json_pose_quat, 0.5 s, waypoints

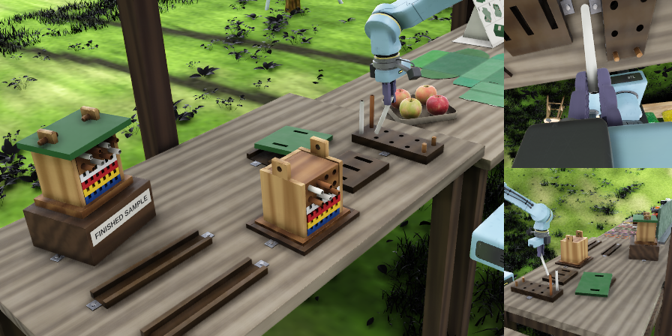R 490 93 174, -8 0 -100, 0 -100 0, 11. Base. Camera -295 1334 771, 64 -60 -47, -71 -70 -8
{"arm": {"position": [0.490, 0.093, 0.174], "rotation": [0.001, -0.999, 0.000, 0.042], "gripper": 0.011}, "base": [0.000, 0.000, 0.000]}

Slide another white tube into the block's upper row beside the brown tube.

{"arm": {"position": [0.364, 0.255, 0.164], "rotation": [-0.001, -0.971, 0.000, -0.241], "gripper": 0.008}}
